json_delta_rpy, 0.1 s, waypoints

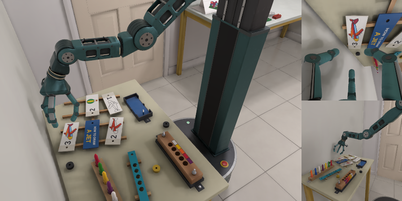R 695 32 104, 20 49 -85, -65 71 26, 74, tips 0 -45 153, 39 23 152, -39 23 152. Base. Camera 654 673 678, -34 -67 -66, -89 46 -1

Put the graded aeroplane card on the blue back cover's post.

{"arm": {"position": {"x": 0.0, "y": 0.0, "z": -15.5}, "rotation": {"roll": -0.2, "pitch": 0.3, "yaw": -0.3}, "thumb": {"thumb_x": 0.0, "thumb_y": -0.3, "thumb_z": 0.0}, "index": {"index_x": 0.1, "index_y": 0.3, "index_z": 0.0}, "middle": {"middle_x": -0.2, "middle_y": 0.3, "middle_z": 0.0}}, "base": {"forward": -0.3, "left": 0.0, "turn_left": 0.0}}
